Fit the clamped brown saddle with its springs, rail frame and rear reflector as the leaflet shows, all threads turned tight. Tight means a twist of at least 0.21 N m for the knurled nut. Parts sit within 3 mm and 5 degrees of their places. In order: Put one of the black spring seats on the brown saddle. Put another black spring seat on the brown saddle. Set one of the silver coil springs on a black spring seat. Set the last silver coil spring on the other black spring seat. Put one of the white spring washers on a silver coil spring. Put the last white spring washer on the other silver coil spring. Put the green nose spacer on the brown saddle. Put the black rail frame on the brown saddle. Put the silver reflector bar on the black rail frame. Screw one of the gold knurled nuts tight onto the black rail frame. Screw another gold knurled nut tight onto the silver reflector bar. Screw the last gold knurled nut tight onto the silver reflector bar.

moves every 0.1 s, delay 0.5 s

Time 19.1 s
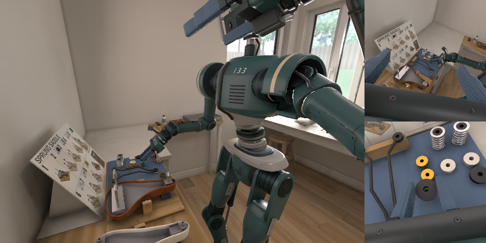C516 R445604451426563477470500596034e541578516 L512482341433533566571502571110e577533298

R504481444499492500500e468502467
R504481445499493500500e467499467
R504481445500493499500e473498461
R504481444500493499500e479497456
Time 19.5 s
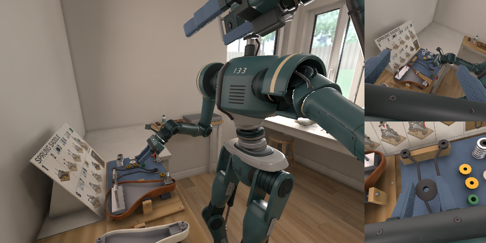C516 R447595428428563470461499592034e532584502 L512482341433533566571502571110e577533298

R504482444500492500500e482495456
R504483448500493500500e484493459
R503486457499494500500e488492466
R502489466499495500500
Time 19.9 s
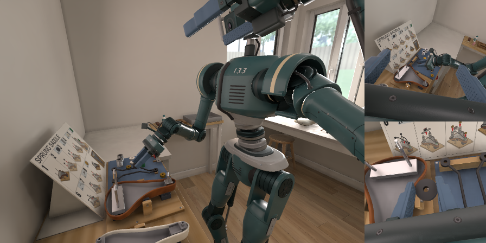C516 R450587405432563463452500588034e521585487 L512482341433533566571502571110e577533298

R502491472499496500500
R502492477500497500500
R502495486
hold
